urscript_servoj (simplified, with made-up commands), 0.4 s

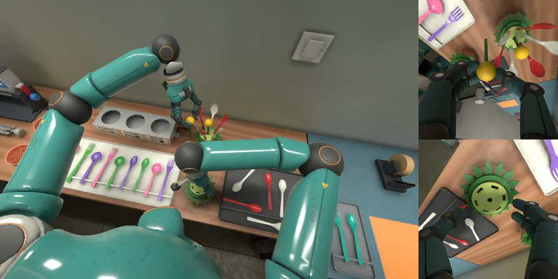R joints 100 40 -74 126 88 -94 55, 325 -36 966, 13 -9 -99, 61 79 1, 77, tips 0 -48 145, 12 46 147, -12 46 147. L joints 95 42 -49 80 -76 101 32, 490 48 1086, -15 -30 -94, 87 -50 2, 20, tips 0 18 145, 12 -21 146, -12 -18 146. Torso joints 470. Base. Camera 105 -93 1588, 54 10 -84, 25 -97 5
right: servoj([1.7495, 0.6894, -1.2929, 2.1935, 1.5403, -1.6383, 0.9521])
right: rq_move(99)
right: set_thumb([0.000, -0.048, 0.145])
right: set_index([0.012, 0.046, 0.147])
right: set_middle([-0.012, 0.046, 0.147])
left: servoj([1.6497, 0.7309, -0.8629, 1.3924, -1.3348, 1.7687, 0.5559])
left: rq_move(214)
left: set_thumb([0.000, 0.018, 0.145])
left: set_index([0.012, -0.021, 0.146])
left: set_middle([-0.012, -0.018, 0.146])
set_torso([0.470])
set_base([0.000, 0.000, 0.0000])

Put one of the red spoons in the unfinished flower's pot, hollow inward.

right: servoj([1.6564, 1.0058, -1.2709, 2.3469, 1.5387, -1.5769, 0.5545])
right: rq_move(151)
right: set_thumb([0.000, -0.038, 0.145])
right: set_index([0.012, 0.027, 0.147])
right: set_middle([-0.012, 0.027, 0.147])
left: servoj([1.6326, 0.7366, -0.8546, 1.5436, -1.3156, 1.7356, 0.6918])
left: rq_move(244)
left: set_thumb([0.000, -0.014, 0.128])
left: set_index([0.012, 0.006, 0.135])
left: set_middle([-0.012, 0.007, 0.134])
